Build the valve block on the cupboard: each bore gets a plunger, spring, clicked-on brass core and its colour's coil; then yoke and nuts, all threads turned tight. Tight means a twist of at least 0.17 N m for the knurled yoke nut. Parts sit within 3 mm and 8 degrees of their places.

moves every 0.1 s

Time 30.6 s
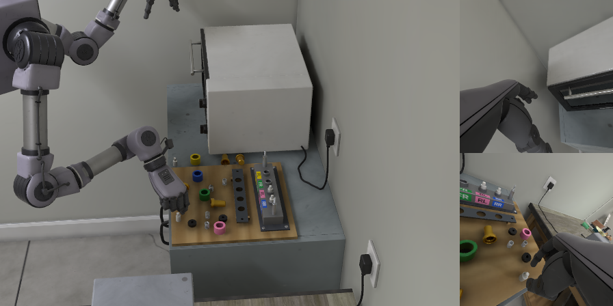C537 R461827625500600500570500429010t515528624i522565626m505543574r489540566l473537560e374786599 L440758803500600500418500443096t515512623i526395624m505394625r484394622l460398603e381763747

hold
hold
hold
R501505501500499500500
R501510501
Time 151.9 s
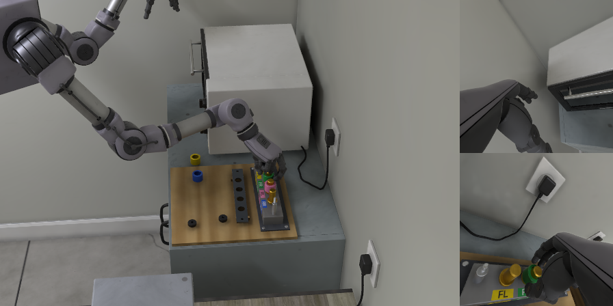C537 R528820658501600496591497458038t514520624i523573625m505574625r488541561l473539554e428780643 L440758803500600500418500443096t515512623i526395624m505394625r484394622l460398603e381763747

R500498500r500499505l500499505
R499491500t501497500i500503500m500502500r500499504l500499504
R497482501500499500500l500499503
R489475503500495500500
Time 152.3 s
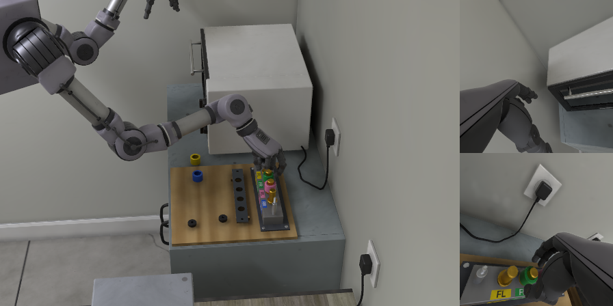C537 R527816658501600496591497459042t515518624i523576625m505575625r489540566l473538559e428780642 L440758803500600500418500443096t515512623i526395624m505394625r484394622l460398603e381763747

R479475506501491500500m500501500l500500501
R467489509501487500500
R459505512501484501500
R454515514501482501500
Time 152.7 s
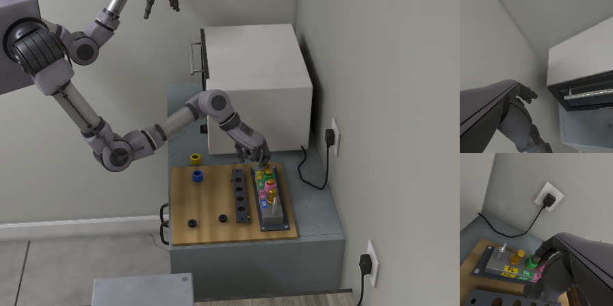C537 R513813662502600498597498477043t515517624i523576625m505576625r489540566l473538559e419786637 L440758803500600500418500443096t515512623i526395624m505394625r484394622l460398603e381763747

R454516515501482501500
R454517514501482501500
R455517514501482501500
R454517514501481501500
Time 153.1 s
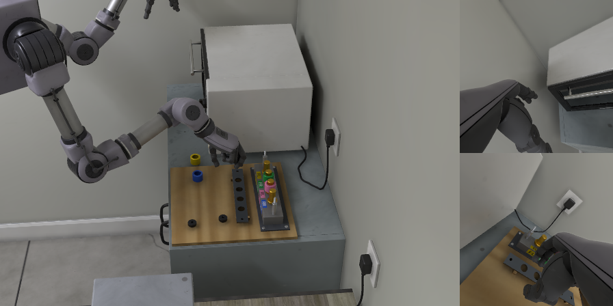C537 R495819668502600499600498503043t515517624i523576625m505576625r489540566l473538559e401792633 L440758803500600500418500443096t515512623i526395624m505394625r484394622l460398603e381763747

R455516514501482502500
R457515513501484502500
R462515512501487501500
R470515510501492501500
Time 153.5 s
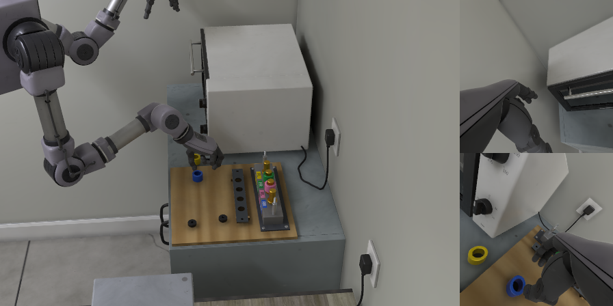C537 R478826674501600500597500524043t515517624i523576625m505576625r489540566l473538559e385794632 L440758803500600500418500443096t515512623i526395624m505394625r484394622l460398603e381763747

R479514507500496500500
R490508503500499500500
hold
hold
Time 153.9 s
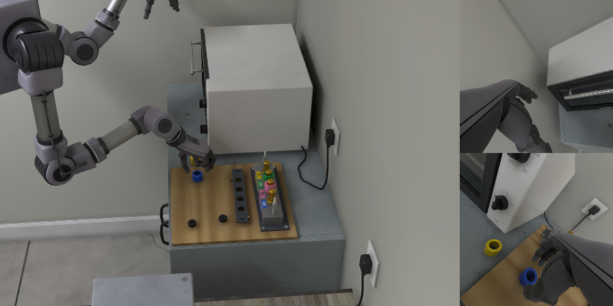C537 R474828675500600500597500525043t515517624i523576625m505576625r489540566l473538559e378794634 L440758803500600500418500443096t515512623i526395624m505394625r484394622l460398603e381763747

hold
R501505500
R501509500
R500512499
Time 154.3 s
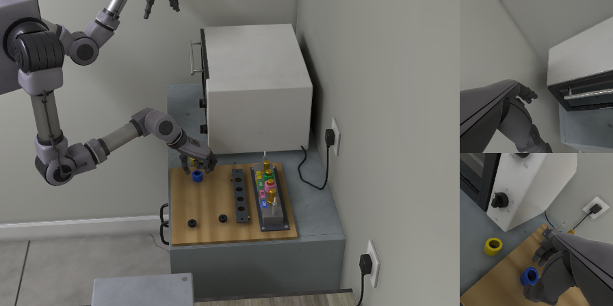C537 R474830675500600500597500525043t515517624i523576625m505576625r489540566l473538559e378794634 L440758803500600500418500443096t515512623i526395624m505394625r484394622l460398603e381763747

R500512499t500502500i500498500m500498500
R500511500t500506500i500495500m500494500
R501507500t500509500i499492500m500491500
R500504500t500510500i499490500m500495500
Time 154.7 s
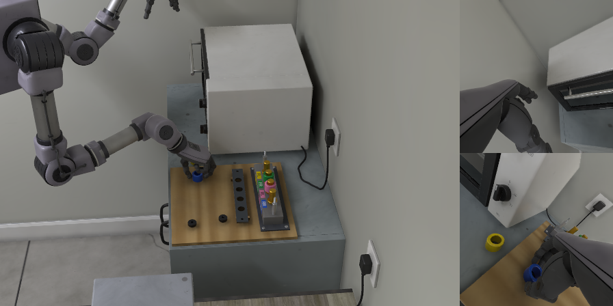C537 R474835675500600500597500525031t515524624i523570625m505569626r489540566l473538559e378794633 L440758803500600500418500443096t515512623i526395624m505394625r484394622l460398603e381763747

Rt500504500i500495500m500494500
Rt500499500i500499500m500499500
Rt500504499i500498499m500497499
Rt501510498i500497499m500496498r500500497l500500498
Rt501509498m500497499
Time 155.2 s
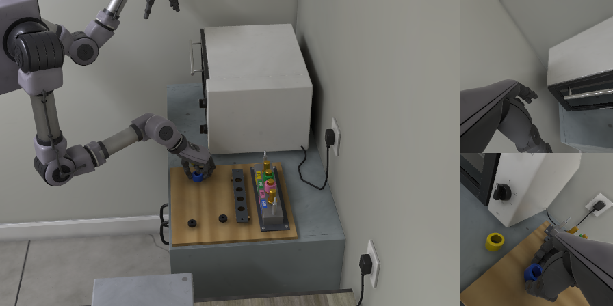C537 R474835675500600500597500525027t515525624i522568625m505567625r489540565l473538559e378794633 L440758803500600500418500443096t515512623i526395624m505394625r484394622l460398603e381763747

R501499500i500496499m500496499r500500497l500500497
R503492499r500500497
R508484495l500500498
R518480488r500500497l500500498
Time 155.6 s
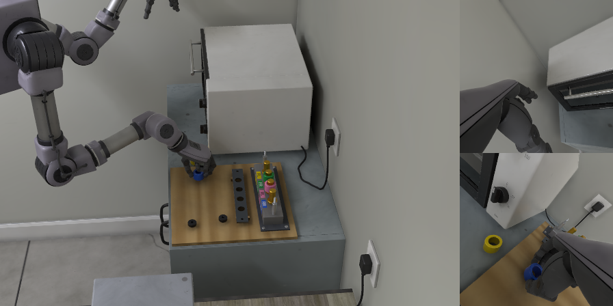C537 R475832674500600500597500525026t516526624i522568625m505567625r489540561l473538556e380794632 L440758803500600500418500443096t515512623i526395624m505394625r484394622l460398603e381763747

R529480480
R538480473t500508498r500501497l500501498
R543480470
R545480468
